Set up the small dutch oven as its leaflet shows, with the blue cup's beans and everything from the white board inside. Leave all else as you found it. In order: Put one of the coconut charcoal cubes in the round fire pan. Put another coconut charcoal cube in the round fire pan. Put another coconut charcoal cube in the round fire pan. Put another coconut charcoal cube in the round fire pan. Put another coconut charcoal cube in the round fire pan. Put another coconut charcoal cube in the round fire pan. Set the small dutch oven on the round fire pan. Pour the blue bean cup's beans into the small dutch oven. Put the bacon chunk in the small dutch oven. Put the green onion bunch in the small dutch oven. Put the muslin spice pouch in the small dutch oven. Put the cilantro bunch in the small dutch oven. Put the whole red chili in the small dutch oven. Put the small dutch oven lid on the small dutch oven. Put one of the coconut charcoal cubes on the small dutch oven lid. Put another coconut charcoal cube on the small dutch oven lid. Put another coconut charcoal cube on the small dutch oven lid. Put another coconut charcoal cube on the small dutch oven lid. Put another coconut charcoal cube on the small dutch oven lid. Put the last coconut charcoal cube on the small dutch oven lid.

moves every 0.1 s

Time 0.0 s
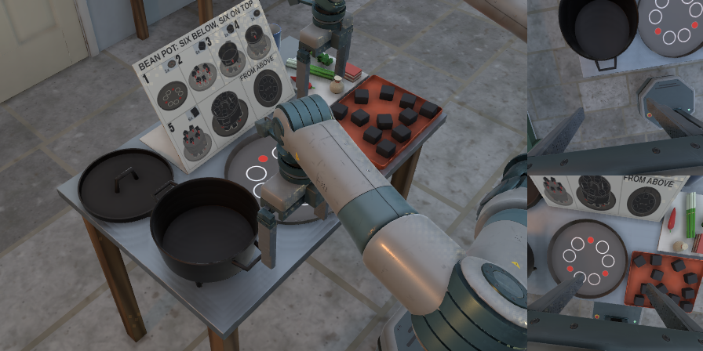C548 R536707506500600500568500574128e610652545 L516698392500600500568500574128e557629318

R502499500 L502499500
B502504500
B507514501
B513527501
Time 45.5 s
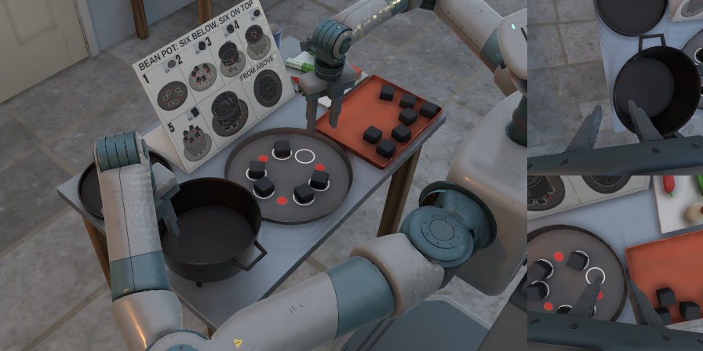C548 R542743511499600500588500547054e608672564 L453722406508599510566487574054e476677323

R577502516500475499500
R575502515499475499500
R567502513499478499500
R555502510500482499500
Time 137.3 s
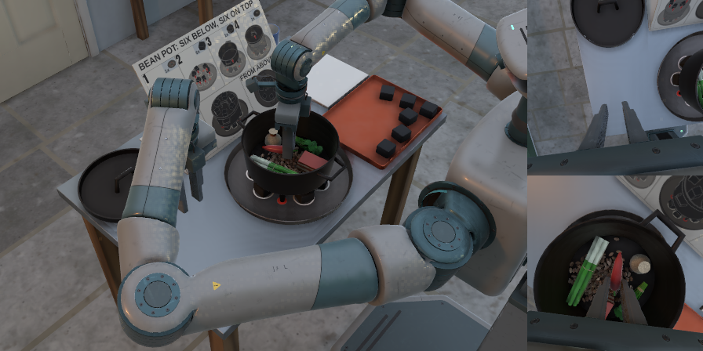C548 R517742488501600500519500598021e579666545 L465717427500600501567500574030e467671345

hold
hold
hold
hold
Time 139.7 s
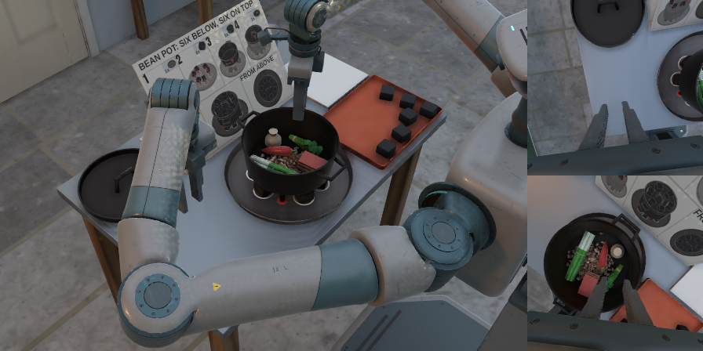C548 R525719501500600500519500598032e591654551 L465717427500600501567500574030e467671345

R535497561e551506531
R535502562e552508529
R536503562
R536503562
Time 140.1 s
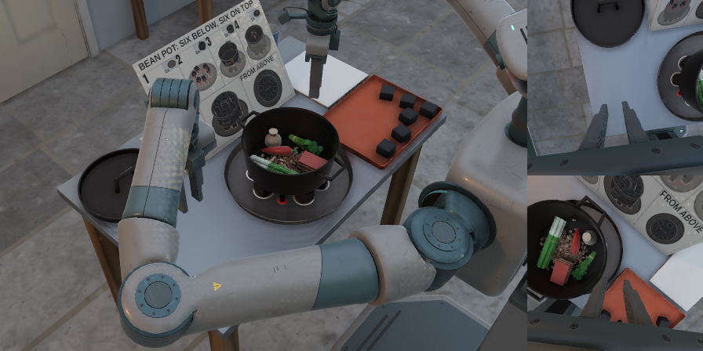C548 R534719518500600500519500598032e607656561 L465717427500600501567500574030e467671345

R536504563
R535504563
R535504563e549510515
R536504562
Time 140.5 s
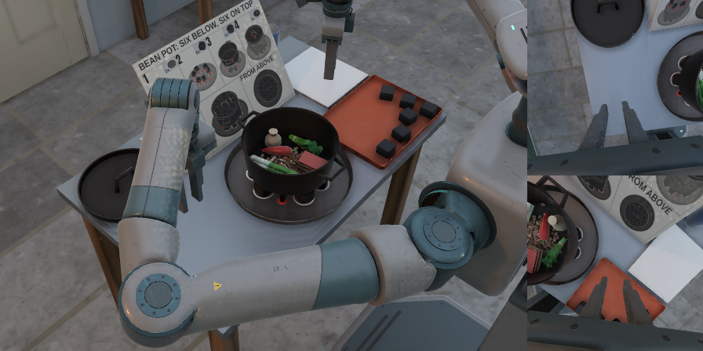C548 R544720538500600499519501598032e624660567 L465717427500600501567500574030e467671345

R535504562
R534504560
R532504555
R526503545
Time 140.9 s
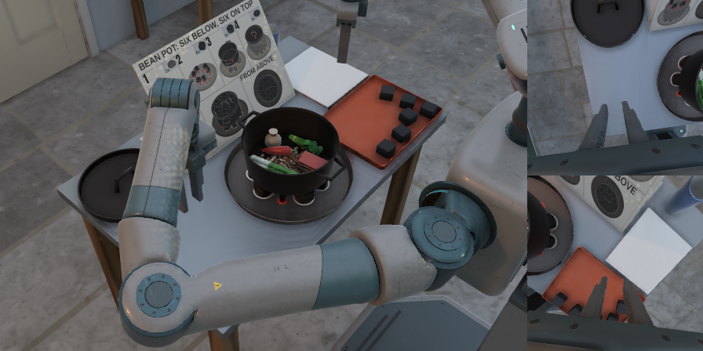C548 R555722559500600499519501598032e638664571 L465717427500600501567500574030e467671345

R520502533
R512501520
hold
hold
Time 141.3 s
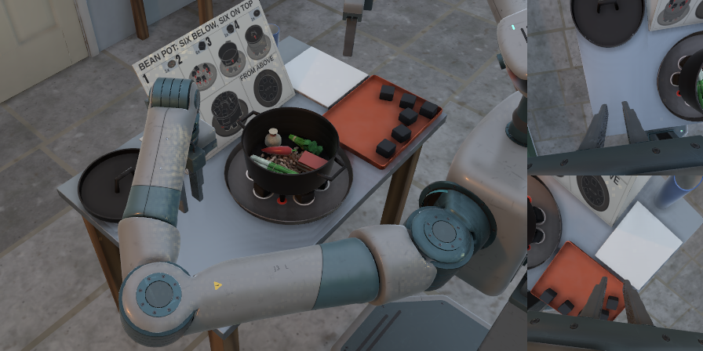C548 R559722566500600500519500598032e643666571 L465717427500600501567500574030e467671345

hold
hold
B498500500
R501499499500501501500 B489502500
B475505500
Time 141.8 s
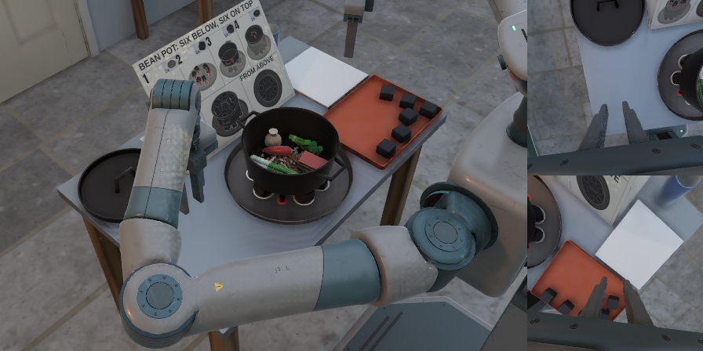C548 R560723565500600499519500598032e645665570 L466717427500600501567500574030e468671343

B460508501
R503495495501500501500 B450510501
B446511501
B448510500
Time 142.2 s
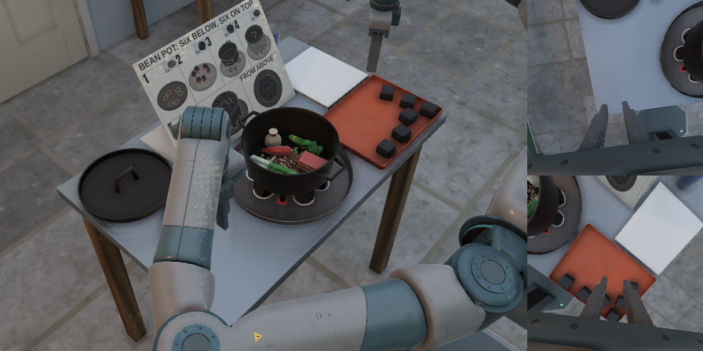C548 R574722545499600500519500598032e657665554 L481716407499600501567500574030e480671327

B455509500
R499502503 B467507500
B483503501
hold
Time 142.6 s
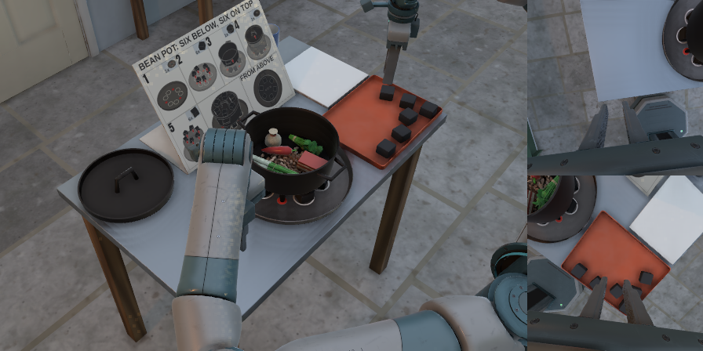C548 R581722535499600500519500598032e665666542 L488717397499600501567499574030e489671315

hold
hold
hold
hold
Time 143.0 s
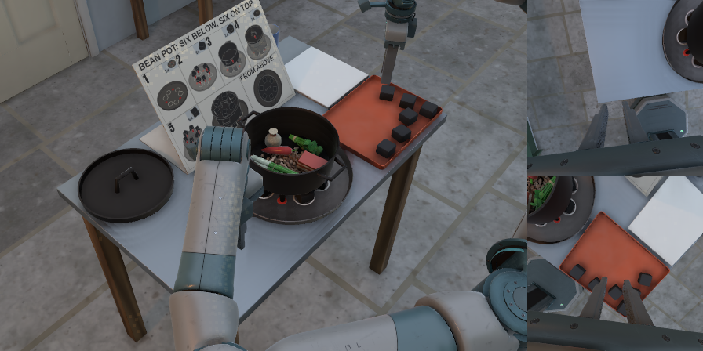C548 R580722537499600500519500598032e665666542 L487717398499600501567500574030e489671315

hold
hold
L499500502500501501500
L493503508500505504500
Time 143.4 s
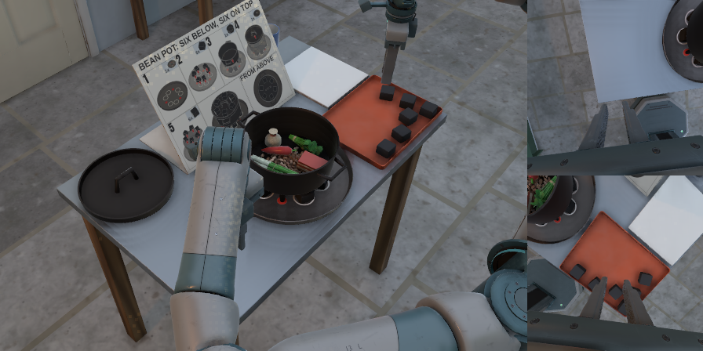C548 R580723537499600500519500598032e665666542 L487717398499600501567500574030e489671315

L484506517500511509500
L471512531499518515500
R501499500 L460516543499524521500
L454519552498529524500e491503541
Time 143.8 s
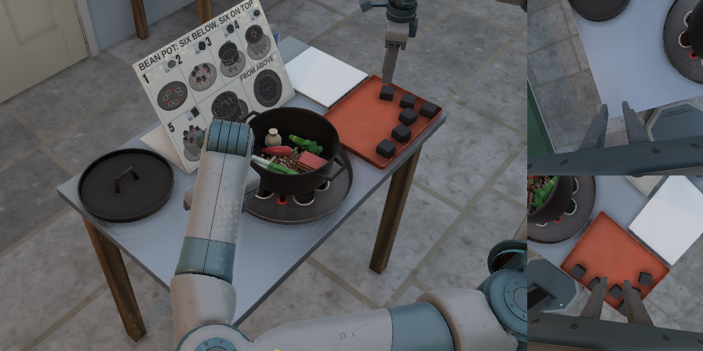C548 R581722536499600500519500598032e665666542 L478721408484599501579512560030e487672322

L450519556498531527500
L449518557499532528500
L449518558499533528500
L449518559499533528500
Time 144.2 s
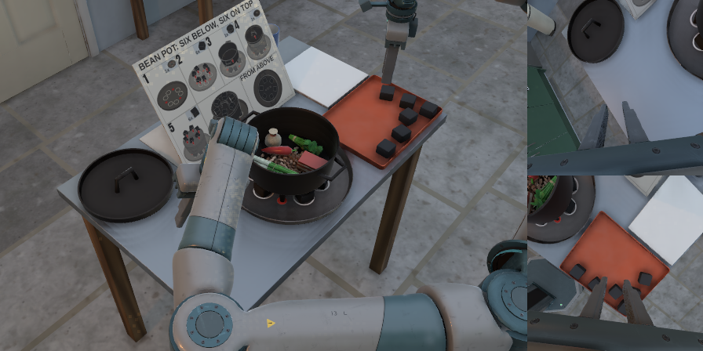C548 R581722537499600500519500598032e665666542 L461727425459591509588537530030e485674333

L449518560499533528500e496516524
L450517561499533529500e497517522
L451517561499533529500e498517521
L452517561499534529500
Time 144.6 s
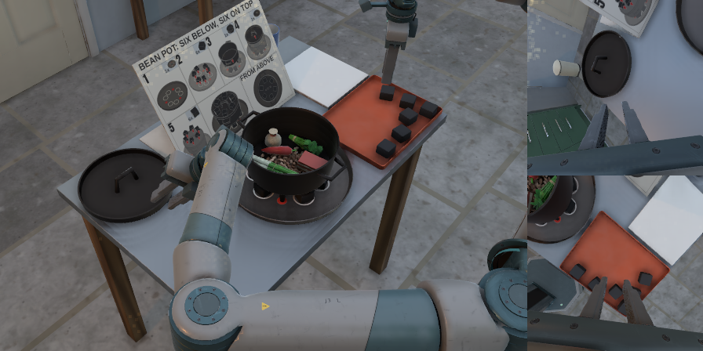C548 R581723537499600500519500598032e665665542 L445733444440576525578563499030e484678341

L452516561499534528500
L455515560499533527500
L458514556500531526500e500522519
L466513547500526522500
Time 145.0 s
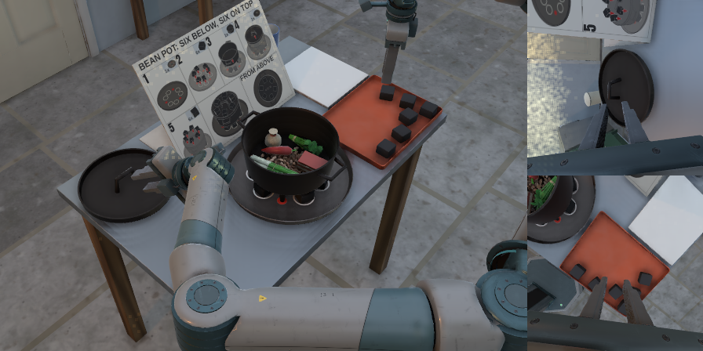C548 R581722537499600500519500598032e665666542 L431738463433558546553581474030e483685347

L474510536500520518500
L485505522500513511500
L493502511
hold
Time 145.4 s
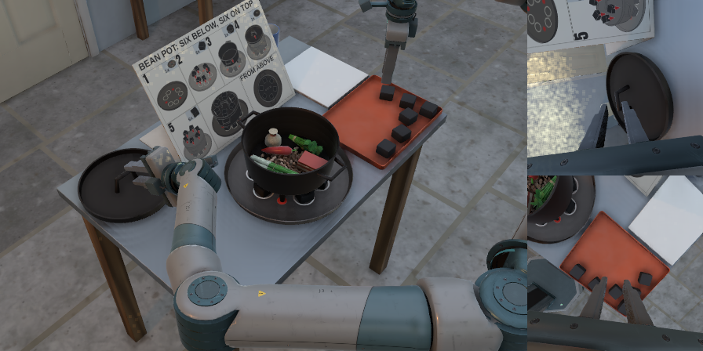C548 R581722537499600500519500598032e665666542 L425741470434551555539586467030e483688351

hold
L500499500501501501500
hold
L501499499
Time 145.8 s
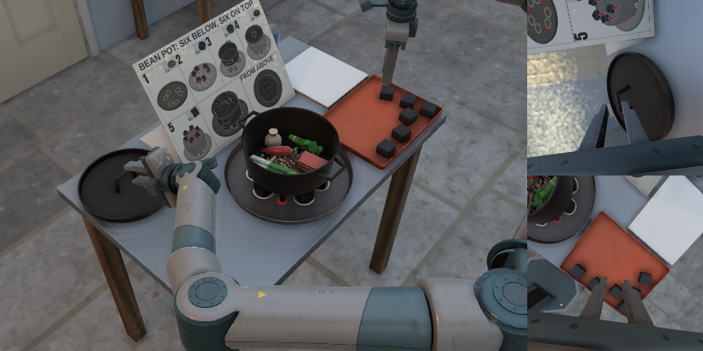C548 R581722537499600500519500598032e666666542 L425741471434550556538587467030e483689350

L501498499
hold
L498502501
L493510505
L486518511
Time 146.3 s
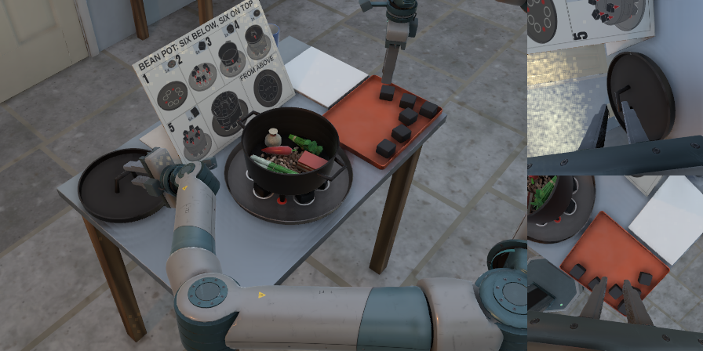C548 R581722537499600500519500598032e666666542 L425742471434550556538587468030e483690351

L479522517
L477522520
L479517518
L485512514
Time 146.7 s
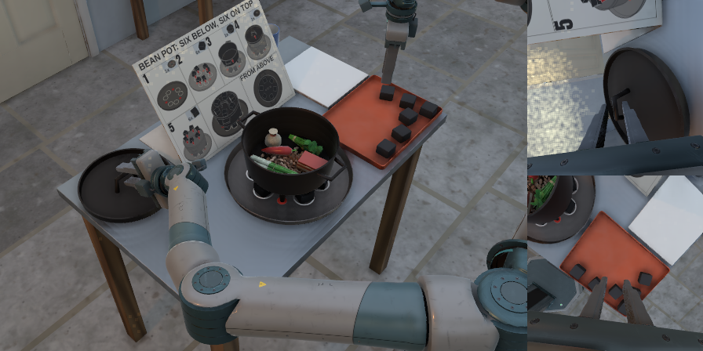C548 R581722537499600500519500598032e665666542 L418749477434550556538587467030e484694359

L491506508
L496502503
hold
hold
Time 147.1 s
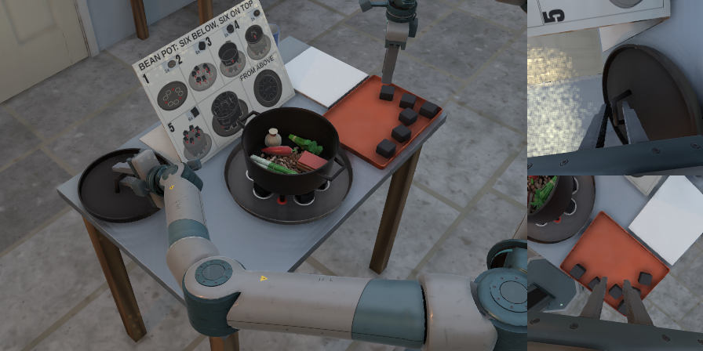C548 R581722537499600500519500598032e666666542 L415750479434550556538587467030e485695362

hold
hold
hold
hold
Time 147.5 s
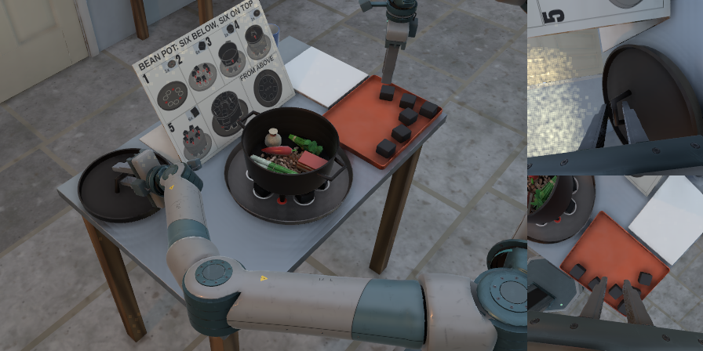C548 R581722537499600500519500598032e666666542 L415751479434550556538587467030e485695362

hold
hold
hold
L501499499500500500471
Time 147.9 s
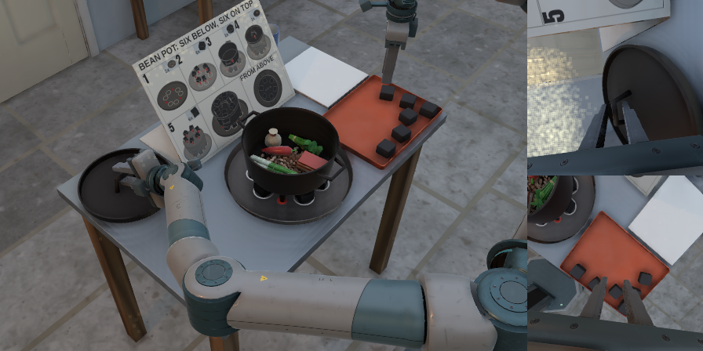C548 R581722537499600500519500598032e666666542 L415751479434550556538587467030e485695362

hold
hold
hold
hold
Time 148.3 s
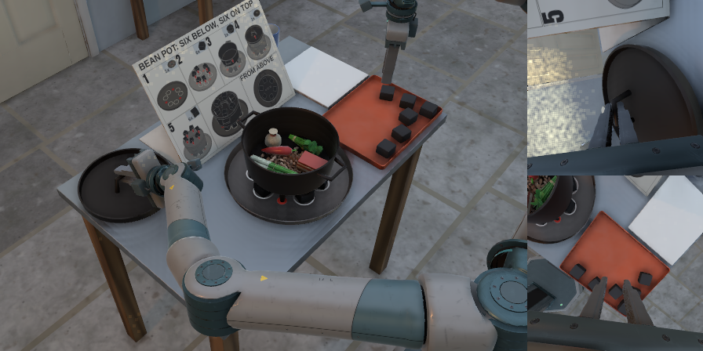C548 R581722537499600500519500598032e666666542 L415751479434550556537587467012e485695362

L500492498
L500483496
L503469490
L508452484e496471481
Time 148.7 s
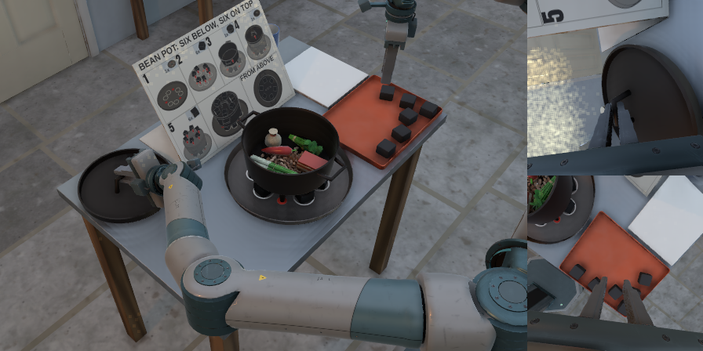C548 R580723537500600500519500598032e666666542 L415750478435551556539586466012e485694361

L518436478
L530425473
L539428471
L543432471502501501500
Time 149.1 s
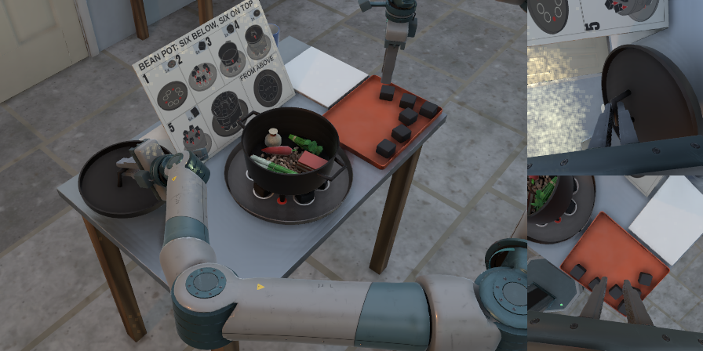C548 R580722536500600500519500598032e666665542 L422734470435552555539586466018e483683350

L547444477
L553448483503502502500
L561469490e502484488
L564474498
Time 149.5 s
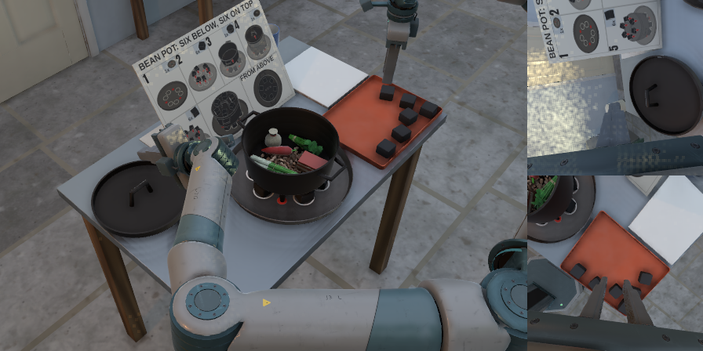C548 R581722536499600500519500598032e666666542 L438717464435550557538587467000e484676341

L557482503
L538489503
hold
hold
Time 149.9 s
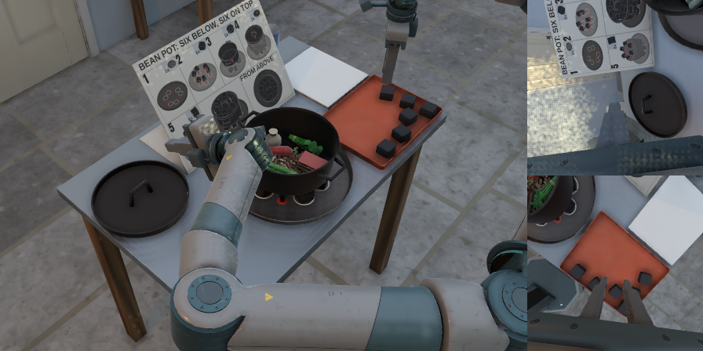C548 R581722537499600500519500598032e665666542 L452713465435550557538587467000e484673342

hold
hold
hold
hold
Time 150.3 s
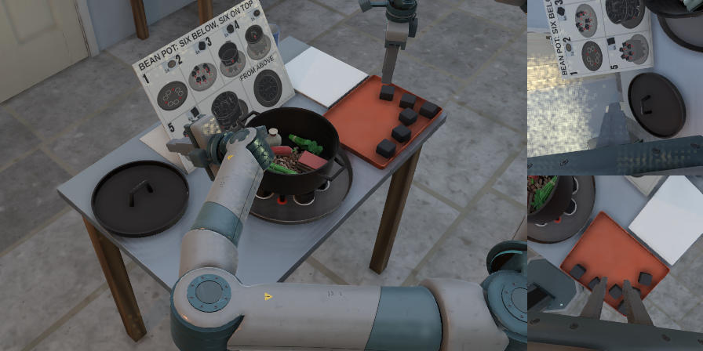C548 R581722537499600500519500598032e665666542 L452713465435550557538587467000e484673342

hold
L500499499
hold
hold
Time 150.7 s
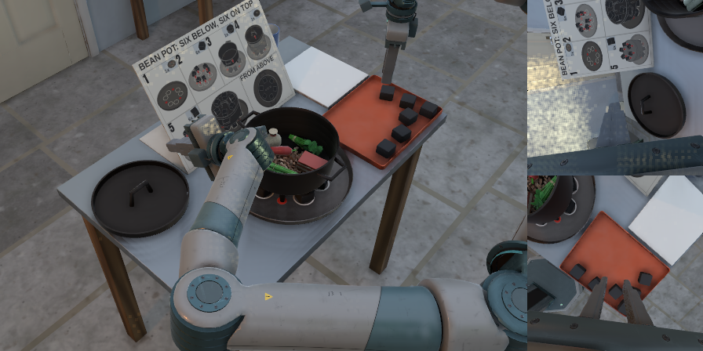C548 R581722537499600500519500598032e665666542 L452713465435550557538587467000e484673342

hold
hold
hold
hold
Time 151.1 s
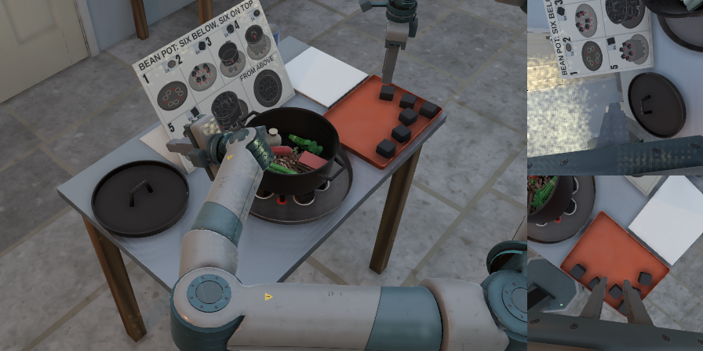C548 R581722537499600500519500598032e665666542 L452713465435550557538587467000e484673342

L495509497501500501530
L488520495502499502500
L478537492503499503500
L471548491503499504500
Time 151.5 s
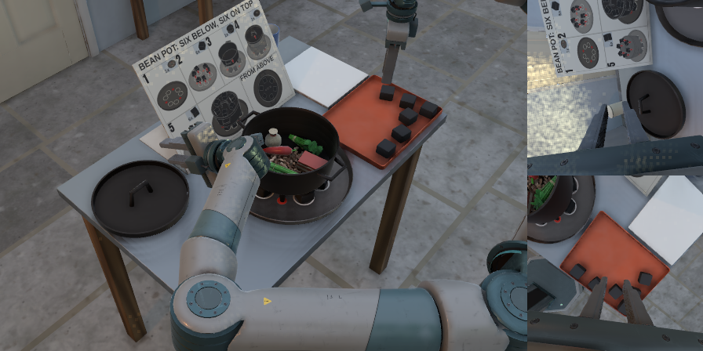C548 R581722537499600500519500598032e665666542 L449718464434548558537588469030e484677341

L468556489504499505500
L468556488504499505500e501539493
Re498501500 L473548489504499504500e501532495
L479537492503499503500
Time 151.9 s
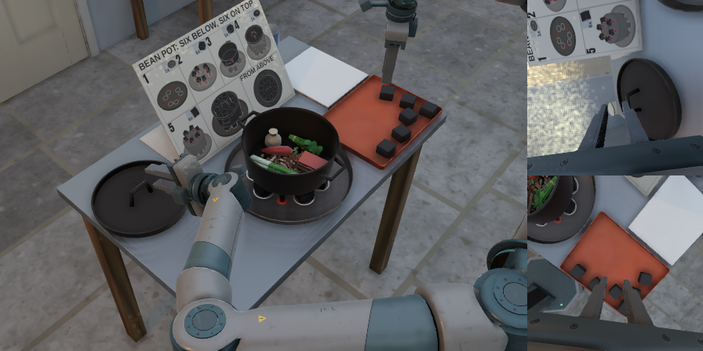C548 R581722537499600500519500598032e665665542 L439735461431543558533590473030e484689338

L488523495
hold
L498503498500500501500
hold
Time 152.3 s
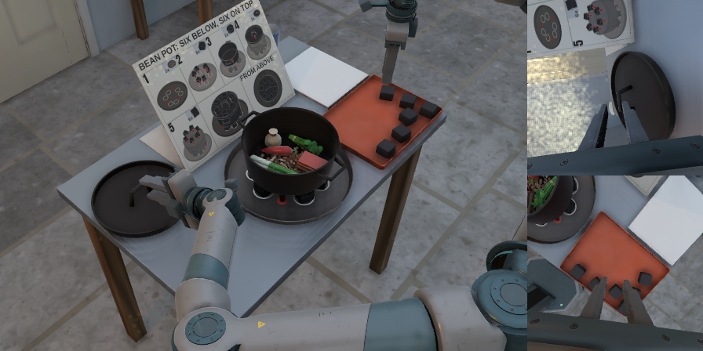C548 R581722537499600500519500598032e665666542 L435741460430541559532591474030e484693338

hold
hold
hold
hold
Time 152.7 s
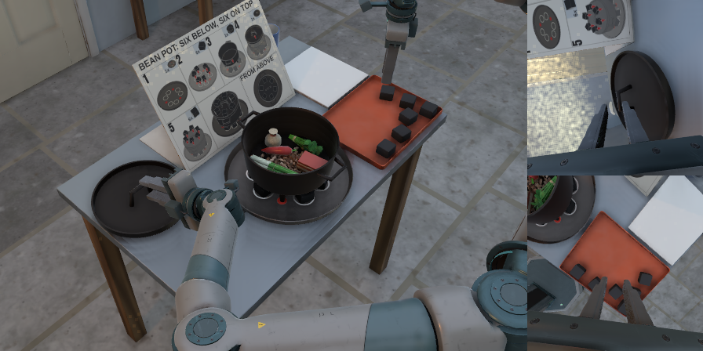C548 R581722537499600500519500598032e665666542 L435741460430541559531591474030e484693338

hold
hold
L496507504
L489515509
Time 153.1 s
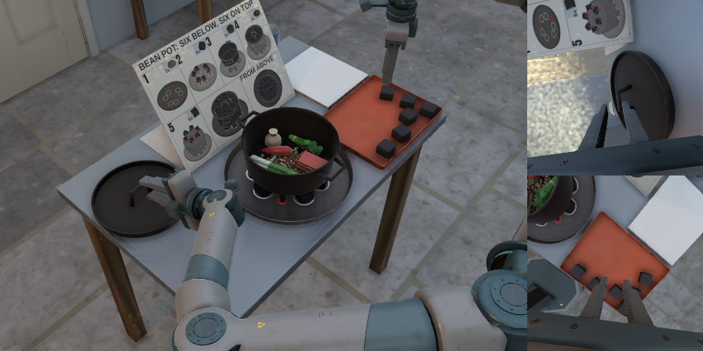C548 R581722537499600500519500598032e665666542 L435742460430541559531591474030e484693338

L481521517
L475521522
L475517522
L479513518
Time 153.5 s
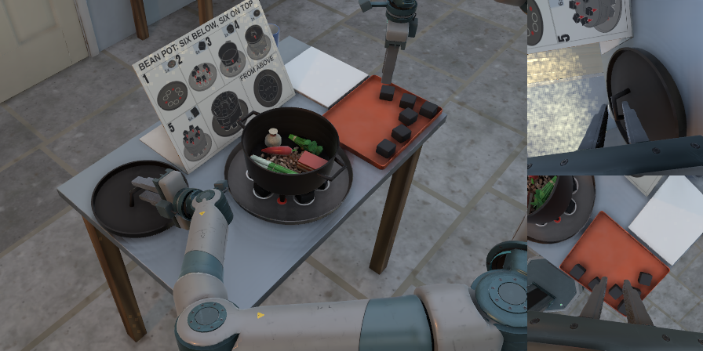C548 R581722537499600500519500598032e665666542 L429748465430541559531591474030e484697345

L487506511
hold
hold
L500499500
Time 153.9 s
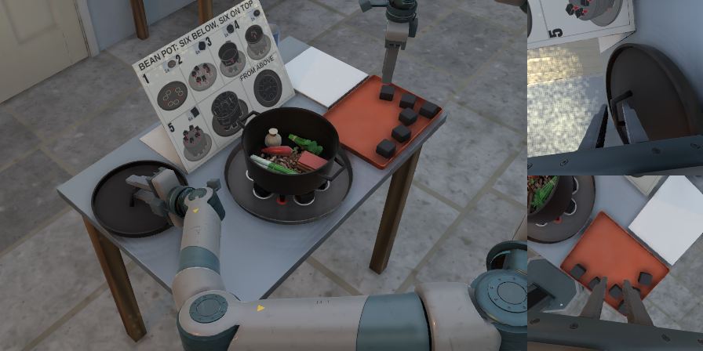C548 R581722537499600500519500598032e665666542 L425751469430541559531591474030e484698348

hold
hold
hold
hold
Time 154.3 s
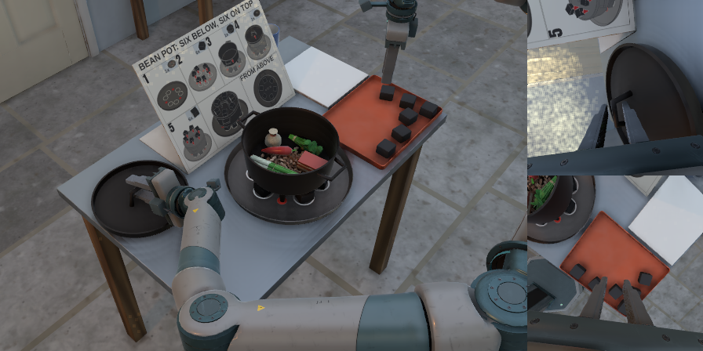C548 R581722537499600500519500598032e665666542 L425751469430541559531591474030e484698348

hold
hold
hold
hold
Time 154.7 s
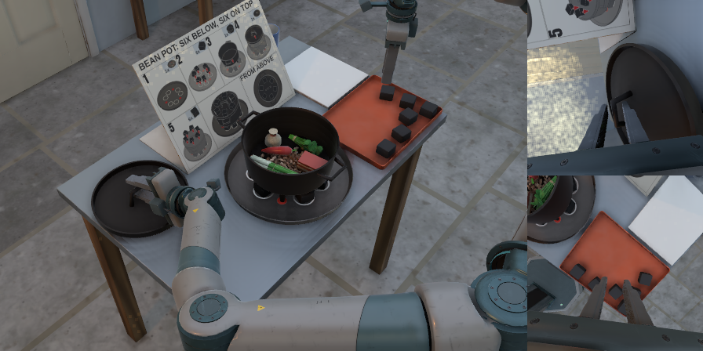C548 R581722537499600500519500598032e665666542 L425751469430541559531591474030e484698348

L501499499500500500470
hold
hold
hold
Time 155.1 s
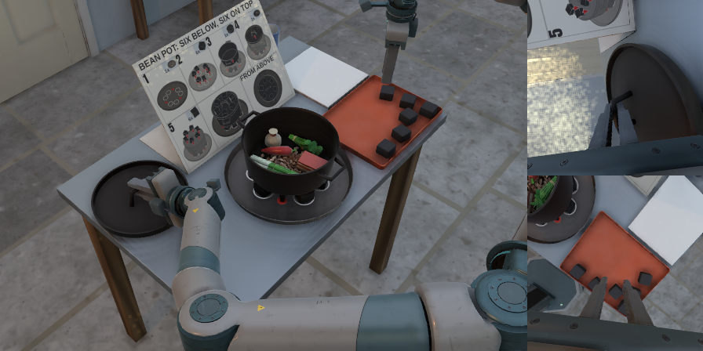C548 R581722537499600500519500598032e665666542 L425751469430541559531591474012e484698348

L501497499
L500491498
L500484497
L500478496e499488497
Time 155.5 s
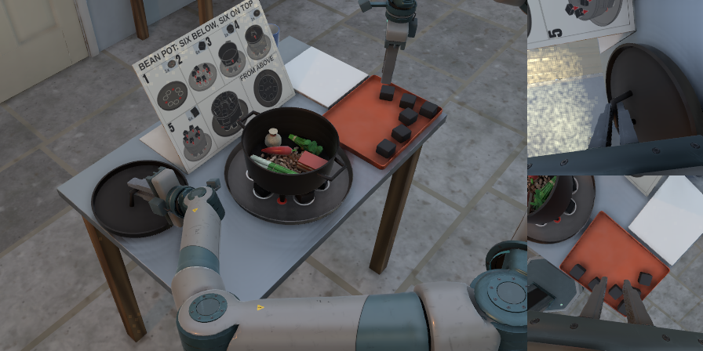C548 R580723537500600500519500598032e665666542 L425751469430541559532591473012e484698348

L500474496501500501500e499487497
Le499488498
L503474499
L504483499
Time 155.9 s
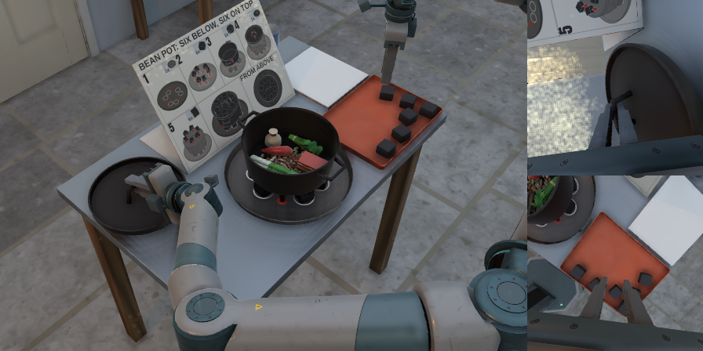C548 R580722536500600500519500598032e666666542 L424746468431542559532591473012e484694347

hold
hold
hold
hold
